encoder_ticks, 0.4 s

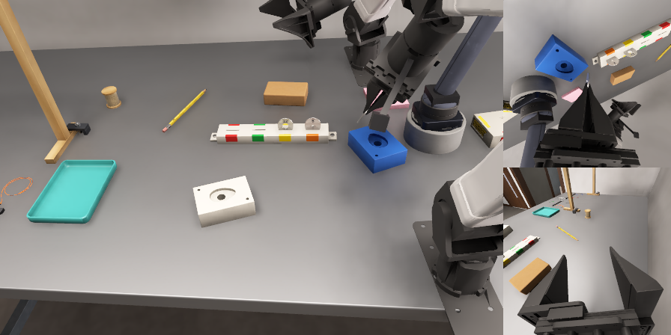R joints -63 -36 170 17 17 111, 278 -341 125, 91 32 -25, 36 -92 14, 75. L joints 86 -23 132 40 99 -43, 134 40 105, 18 -50 -85, 75 -48 44, 1. Camera 296 631 513, 5 -75 -66, -100 1 -9
1336,1639,3985,2240,2239,3315,75,3026,1791,3544,2505,3169,1555,1

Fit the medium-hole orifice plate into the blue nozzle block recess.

1336,1639,3985,2240,2239,3315,75,3132,1643,3697,2449,3191,1352,0
